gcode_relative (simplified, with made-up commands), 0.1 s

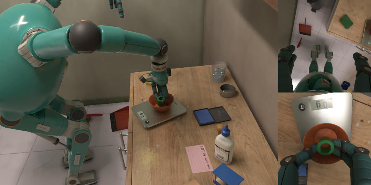R 485 -405 69, -1 -1 -100, -4 100 -1, 31, tips 0 -23 145, 12 25 146, -12 24 147. L 439 -22 343, 0 0 -100, 0 -100 0, 126, tips 0 75 145, 12 -74 147, -12 -74 147. Camera 199 -1211 738, 19 78 -59, 94 -31 -11

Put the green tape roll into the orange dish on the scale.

T1 G91 G1 X0.6 Y-0.1 Z-5.1 A0.0 B0.0 C0.0 S16.3
